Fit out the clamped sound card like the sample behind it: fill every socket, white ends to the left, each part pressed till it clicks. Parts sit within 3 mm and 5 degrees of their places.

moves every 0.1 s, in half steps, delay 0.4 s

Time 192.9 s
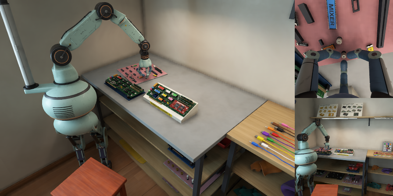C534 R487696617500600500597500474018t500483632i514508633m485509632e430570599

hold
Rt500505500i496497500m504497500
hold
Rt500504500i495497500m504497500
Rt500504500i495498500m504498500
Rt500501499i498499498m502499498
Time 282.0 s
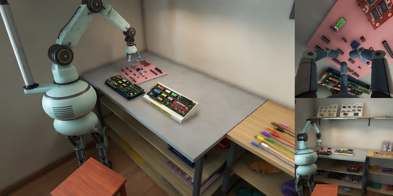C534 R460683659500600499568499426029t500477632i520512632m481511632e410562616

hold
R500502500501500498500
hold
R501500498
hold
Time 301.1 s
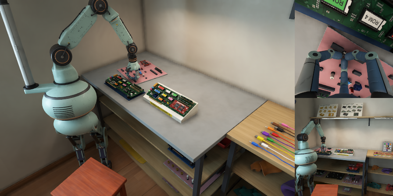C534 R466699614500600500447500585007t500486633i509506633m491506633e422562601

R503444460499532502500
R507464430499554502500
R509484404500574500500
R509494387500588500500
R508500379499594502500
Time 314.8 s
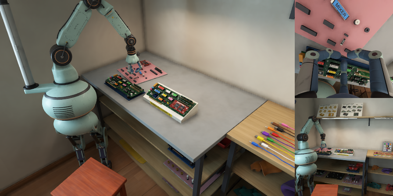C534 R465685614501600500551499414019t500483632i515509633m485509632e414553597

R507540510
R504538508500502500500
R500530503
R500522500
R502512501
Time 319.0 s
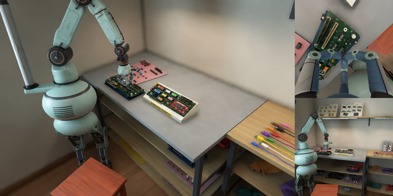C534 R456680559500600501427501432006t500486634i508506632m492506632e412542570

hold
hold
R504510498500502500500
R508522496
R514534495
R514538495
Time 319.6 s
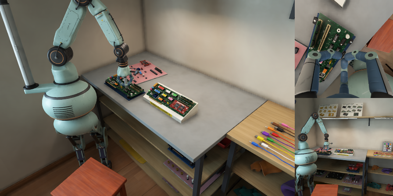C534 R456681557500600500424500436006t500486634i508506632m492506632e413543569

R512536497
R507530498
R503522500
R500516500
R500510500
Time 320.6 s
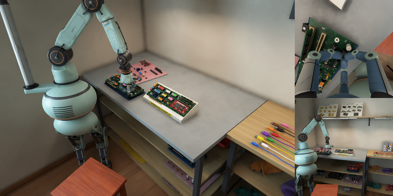C534 R459693556500600500423500436006t500486633i508506632m492506632e424551568

hold
hold
R500500500
hold
hold
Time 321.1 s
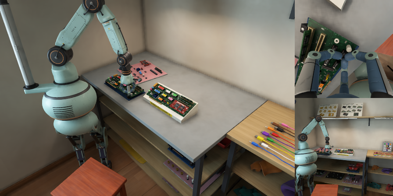C534 R459694556500600500423500436006t500486632i508506632m493506632e425552568

hold
Rt500502500
Rt500501500i500499500m500499500
Rt500499500i501500500m499500500
Rt500497500i503501500m497501500
Rt500495500i504502500m496502500
Rt500497500i505503500m495503500
Rt500499500m496502501
Ri503501500
hold
R500488500m499500500
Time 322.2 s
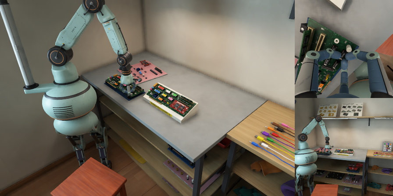C534 R459694556500600500423500436013t500483633i511508632m490508632e425552568

R500474500
R499462502
R500454503500498500500
R505462516500488500500
R512476537500474500500
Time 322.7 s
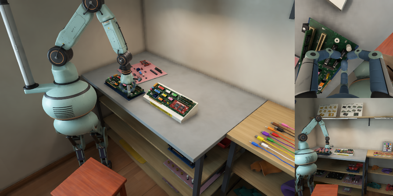C534 R459692556500600500423500436018t500483633i514509632m486509632e424551568

R524490565502454501500m499499500
R532498591502436501500
R537500608500422500500
R540500617500414500500
R541500623502414501500
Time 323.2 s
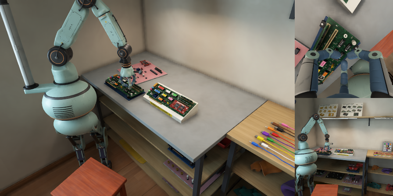C534 R461683562500600500433500426018t500483633i514509632m486509632e417546570

R540500620502416501500
R542502621503412500500
R540502617503416500500
R537502605503424500500
R529506584503440500500
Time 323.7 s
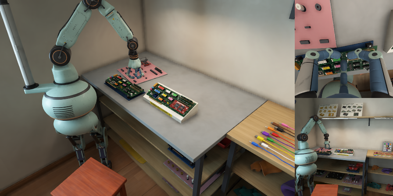C534 R471683593499600499503499400018t500483633i514509632m485508632e418550585

R518506556503460500500
R510506527500480500500
R506502509501492498500
R503502502
R500500500
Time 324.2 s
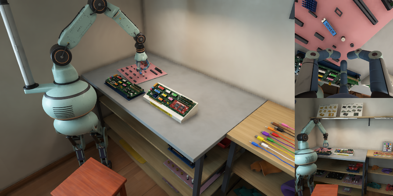C534 R481684621500600500566500425018t500483633i514509632m485508632e422560599

R500500500500500500500
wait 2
R499512504
R501522508
R503532512500498500500
R503538512
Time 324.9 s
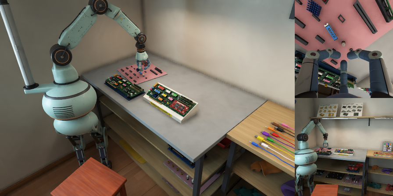C534 R482684623500600500570500429018t500483633i514509632m485508632e422562600

R502540511
R501534508
R500528503
R502518501
R500512500
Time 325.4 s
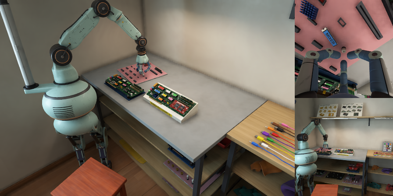C534 R482692625500600500571500430018t500483633i514509632m485508632e425566603

R500506500
R500504500
hold
hold
hold
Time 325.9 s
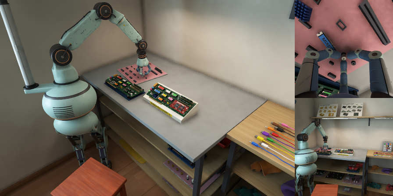C534 R482698626500600500571500430018t500483633i514509632m485508632e427571605

Rt500505500i496497500m504498500
hold
Rt500505500m504498500
Rt500505500i496497500m504498500
Rt500500499i500499499m501500499
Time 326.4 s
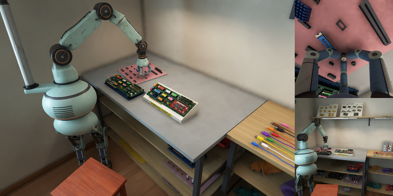C534 R482698626500600500571500430018t500483633i514509632m485508632e428571605

Rt500501498i497498498m504498497
R500500500t500503496i494497495m506496495
Rt500505497i493497495m507496495
hold
Rm506497496
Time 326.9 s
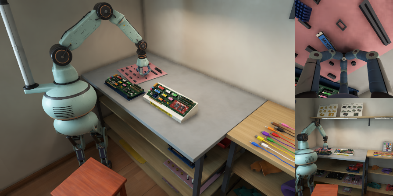C534 R482698626500600500571500430009t500488633i511506633m489506633e428571605

hold
hold
R500484500
R500466500
R500448500
R499436494500498500500
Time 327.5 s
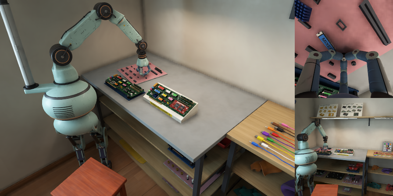C534 R482698626500600500571500430007t500489632i510506631m490506632e428571605

R497436478500490503500
R494444455500482503500
R490466423500472500500
R485484394500462500500
R484496378499456502500
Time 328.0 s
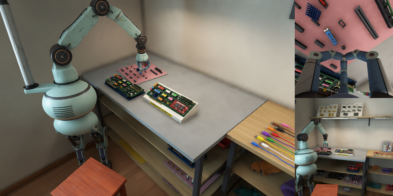C534 R482686625500600500572500431007t500489632i510506631m490506632e424564602

R483500370499452502500
R483502370500450500500
R481500371498450499500
R481500371497450500500
R483500372499452502500
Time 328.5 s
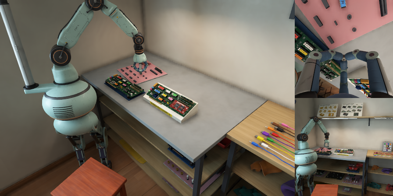C534 R478679599500600501591501458007t500489632i510506631m490506632e420554590

R485504389499458502500
R489508412497466500500
R492510447497480500500
R498508476498490499500
R499506492
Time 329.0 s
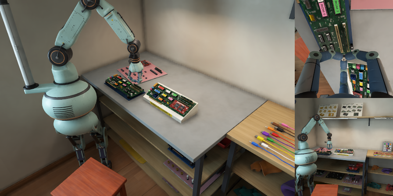C534 R474679564500600501600500502007t500489632i510506631m490506632e420549573

R500504497499498502500
hold
R500500500500500500500
hold
hold
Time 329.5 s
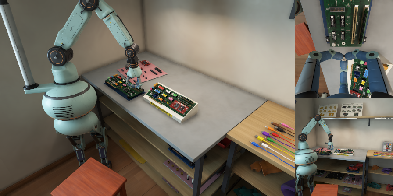C534 R472681554500600500599500517007t500489632i510506631m490506632e421549566

R498510503t500508495i489493492m511494491
R494522508t500514490i482489484m518490484
R492532511t500515488i479488481m521488480
R490536510t500515488
R492534507
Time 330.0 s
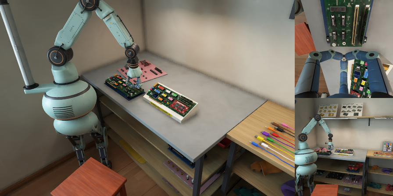C534 R472682553500600500599500517007t500489632i510506631m490506632e422549566

R495530506
R498522503
R499516502
R500510500
R500506500
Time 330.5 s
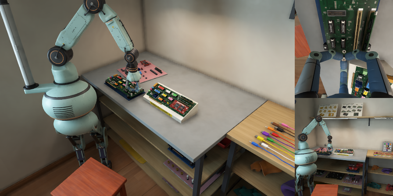C534 R470690556500600500599500517006t500489632i510506631m490505632e426553567

R500506500
R500508500
R500508500
R500508500
R500514500
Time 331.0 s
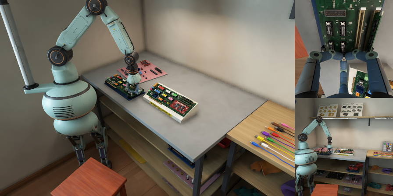C534 R470694556500600500599500517006t500489632i510506631m490505632e428555567

R500518500
R500520500
R500522500
hold
hold
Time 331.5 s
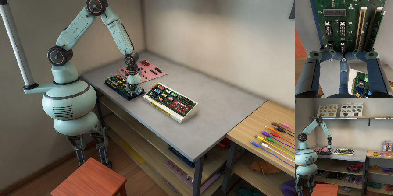C534 R470695556500600500599500517007t500489631i510506631m489505631e429556567

R498516499t500508495i489493492m512494492
R498510499t500499500i499500500m501500500
R498506499t500498500i501501500m499501500
R498498499t500495500i503502500m497502500
R500486500t500490502i508505501m492505501
R500472500t500490501i510505501m491505501
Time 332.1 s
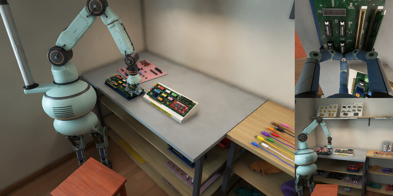C534 R470695556500600500599500517007t500489631i510506631m489505631e429556567

R499456502t500494501i507504501m494504501
R501448506i503501501m498502501
R502460524
R507478548
R513490582
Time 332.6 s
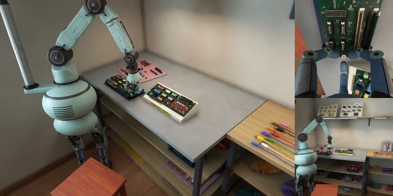C534 R470691556500600500599500517027t500478632i518511631m481510632e427554567

R516498612
R517500630
R518500636
R519500639
R519502642
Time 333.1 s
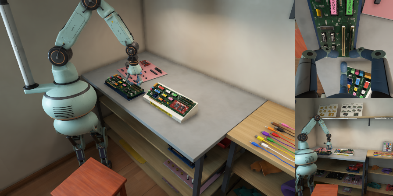C534 R472683570500600500599500517029t500477632i520511632m481511633e421550574

R519502642503498500500
R520502637
R517502620
R513506592
R510508557
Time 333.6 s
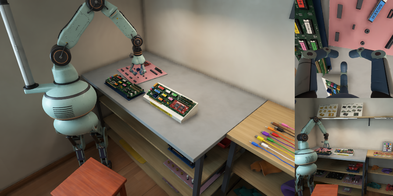C534 R477683608500600499599501517029t500477632i520511632m481511633e420555592

R505506526
R501502508
R500500503
hold
hold
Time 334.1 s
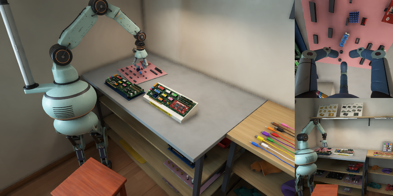C534 R480684633499600500598501518029t500477632i520511632m481511633e421564605

hold
R502500504498498499500t500490502i510506503m490506503
R503498510t500486508i520512514m479512514
R503498522500496500500t500471514i522513513m475515513
R505498536500492500500i518511508
R509496552500488500500m491505502
R511496563500486500500i505503501
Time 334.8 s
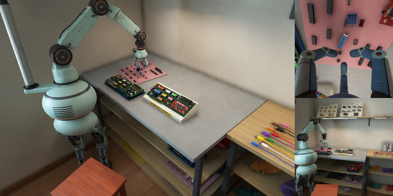C534 R480684635500600500598500519041t500472634i525514635m476514635e421564606

R511496566500486500500
R509496564500486500500
R511496563503488500500
R512496564503486500500
R512498564500486500500
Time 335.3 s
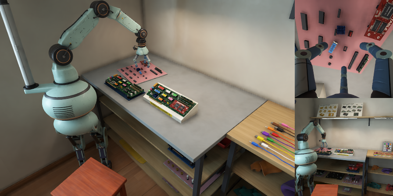C534 R482683647500600499596500528092t500446647i547527646m454527647e422569610

R511498566500486500500
R511498566500486500500
R511500563501488498500
R510502553501490498500
R508502543500490500500
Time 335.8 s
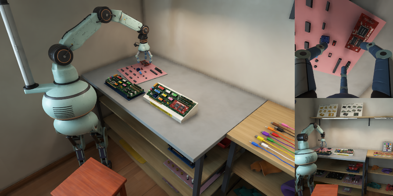C534 R485682665500600500592500540092t500446647i547527647m454527647e423579618

R505500526
R503500512503498500500
R501500506
hold
hold
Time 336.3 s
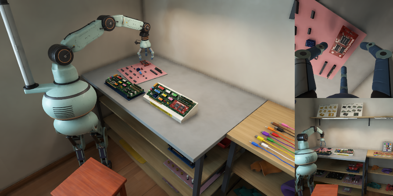C534 R488682679500600499587501549092t500446647i547527647m454527647e425594624

hold
R500510500
R500520497
R500530497
R498536499500502500500
R498536499
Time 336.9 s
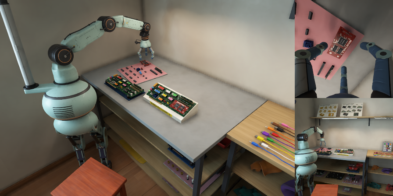C534 R488682680500600500587500550092t500446647i547527647m454527647e425596625

R498534499
R500526500
R500518500
R500512500
R500508500
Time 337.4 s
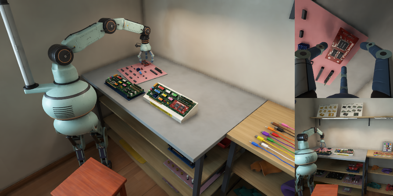C534 R488690680500600500587500549092t500446647i547527647m454527647e426599625

hold
hold
hold
Rt500511498i490494498m510494497
Rt500512498
